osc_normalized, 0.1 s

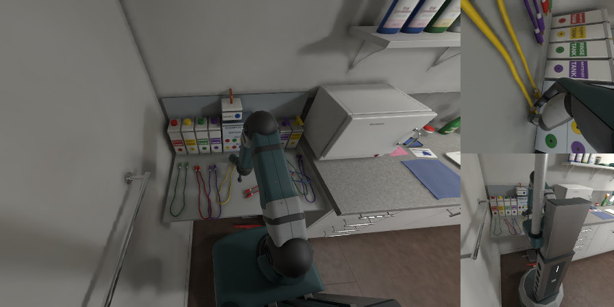R 629 -2 863, 50 -49 -72, 72 69 4, 1, tips 14 37 124, 15 61 127, 7 44 66. Base. Head -10 49. Camera 16 160 1661, 64 -11 -76, -17 -99 0

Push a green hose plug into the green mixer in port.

[-0.003, -0.001, 0.007, 0.000, 0.000, 0.000, 0.96, 0.000, -0.007, 0.000, 0.000, 0.021, 0.001, 0.000, 0.000, 0.000, 0.000, 0.000, 0.000, 0.000, 0.000]
